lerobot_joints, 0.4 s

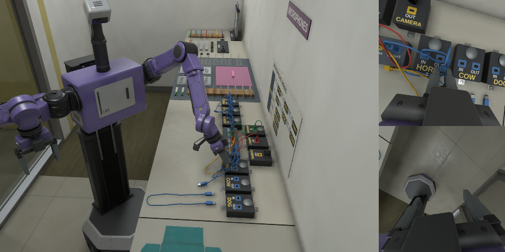R joints 80 98 127 120 -14 -148 86, 346 -429 290, 0 0 -100, 0 -100 0, 94. L joints 129 6 18 91 -59 -47 118, 616 235 93, 37 32 -87, 70 -72 3, 15. Torso joints 726. Base. Camera 1266 -613 951, -61 58 -54, 69 72 0
{"right_j1.pos": 79.9, "right_j2.pos": 97.6, "right_j3.pos": 127.4, "right_j4.pos": 119.9, "right_j5.pos": -14.2, "right_j6.pos": -148.0, "right_j7.pos": 86.1, "right_grip.pos": 100, "left_j1.pos": 128.9, "left_j2.pos": 6.4, "left_j3.pos": 18.1, "left_j4.pos": 91.1, "left_j5.pos": -58.9, "left_j6.pos": -47.2, "left_j7.pos": 117.9, "left_grip.pos": 16, "t1.pos": 725.9, "forward.pos": 0.0, "left.pos": 0.0, "turn_left.pos": 0.0}

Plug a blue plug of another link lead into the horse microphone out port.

{"right_j1.pos": 80.0, "right_j2.pos": 97.6, "right_j3.pos": 127.3, "right_j4.pos": 120.0, "right_j5.pos": -14.2, "right_j6.pos": -148.0, "right_j7.pos": 86.0, "right_grip.pos": 100, "left_j1.pos": 126.4, "left_j2.pos": 4.8, "left_j3.pos": 14.8, "left_j4.pos": 88.8, "left_j5.pos": -64.5, "left_j6.pos": -44.9, "left_j7.pos": 119.1, "left_grip.pos": 0, "t1.pos": 725.9, "forward.pos": 0.0, "left.pos": 0.0, "turn_left.pos": 0.0}
